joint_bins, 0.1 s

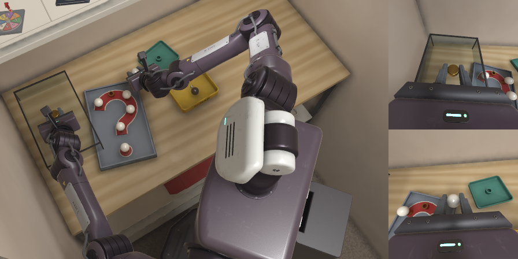R joints 25 64 -69 94 5 -53 -77, 521 -422 102, 62 -42 -66, -58 -82 -2, 29. L joints 46 -1 -58 49 -17 -21 -139, 674 -152 175, 60 -55 -58, -67 -74 0, 27. Torso joints 902. Base. Camera 114 255 1406, 9 -38 -92, -94 -34 4

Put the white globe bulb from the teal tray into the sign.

132 120 123 130 134 120 121 59 128 128 128 128 128 128 128 0 128 128 128 128
